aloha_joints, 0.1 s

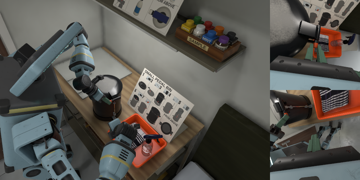R joints 115 84 -94 129 124 -67 31, 326 -251 255, -5 63 -77, 13 -76 -63, 0. L joints 131 7 -106 125 -116 73 133, 386 -52 243, 58 -20 -79, 3 -96 26, 14. Torso joints 476. Base. Camera 123 -787 1137, 36 60 -72, 88 -47 5
[2.290, 0.121, -1.853, 2.181, -2.023, 1.274, 2.317, 0.12, 2.002, 1.468, -1.643, 2.259, 2.171, -1.176, 0.544, 0.00, 0.476, 0.000, 0.000, 0.000]

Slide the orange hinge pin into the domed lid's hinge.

[2.289, 0.121, -1.853, 2.178, -2.023, 1.273, 2.314, 0.25, 2.002, 1.467, -1.643, 2.258, 2.171, -1.176, 0.543, 0.00, 0.476, 0.000, 0.000, 0.000]
